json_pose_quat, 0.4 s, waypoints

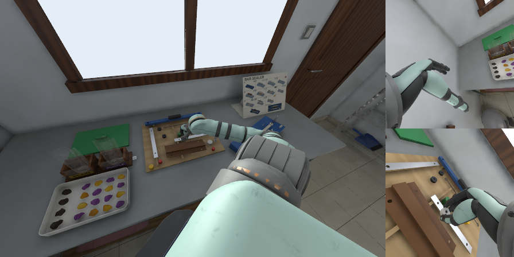R 382 -429 884, 0 1 -100, 94 -35 0, 15, tips 13 25 105, 20 53 106, 6 53 106. L 387 328 1344, 0 0 -100, -100 0 0, 81, tips 13 10 103, 18 -89 104, 3 -90 105. Base. Head -52 44. Camera 70 -65 1450, 41 -57 -72, -79 -62 4
{"right": {"position": [0.382, -0.429, 0.884], "rotation": [0.002, -0.823, -0.569, -0.003], "gripper": 0.015, "thumb": [0.013, 0.025, 0.105], "index": [0.020, 0.053, 0.106], "middle": [0.006, 0.053, 0.106]}, "left": {"position": [0.387, 0.328, 1.344], "rotation": [0.001, 0.707, -0.707, 0.001], "gripper": 0.081, "thumb": [0.013, 0.010, 0.103], "index": [0.018, -0.089, 0.104], "middle": [0.003, -0.090, 0.105]}, "base": [0.000, 0.000, 0.000], "head": [-0.906, 0.767]}

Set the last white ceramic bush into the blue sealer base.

{"right": {"position": [0.265, -0.510, 0.911], "rotation": [0.001, -0.803, -0.596, 0.001], "gripper": 0.000, "thumb": [0.013, 0.034, 0.103], "index": [0.020, 0.048, 0.105], "middle": [0.005, 0.049, 0.105]}, "left": {"position": [0.386, 0.328, 1.344], "rotation": [0.000, 0.707, -0.707, 0.000]}}
